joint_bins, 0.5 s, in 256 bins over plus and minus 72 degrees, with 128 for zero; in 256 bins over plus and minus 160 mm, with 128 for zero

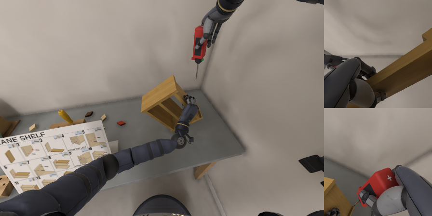R joints 134 32 -115 83 100 -68 46, 622 -165 499, 0 1 -100, 100 4 0, 21, tips 46 33 118, 15 72 124, 4 65 123, -12 61 120, -28 68 109. L joints 35 1 -74 80 -86 -53 54, 588 -134 238, 99 15 0, -11 73 -67, 10, tips 14 -31 125, 21 -55 125, 5 -57 125, -13 -58 122, -28 -57 109. Torso joints 779. Base. Head 0 47. Camera 132 0 670, 68 0 -73, 0 -100 0

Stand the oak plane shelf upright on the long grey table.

128 128 128 128 128 128 128 16 128 128 128 128 128 128 128 128 128 128 128 128 128 128 128 124 140 130 138 117 117 155 0 128 130 130 128 128 128 128 128 128 128 128 128 128 128 128 128 128 128 128 128 128
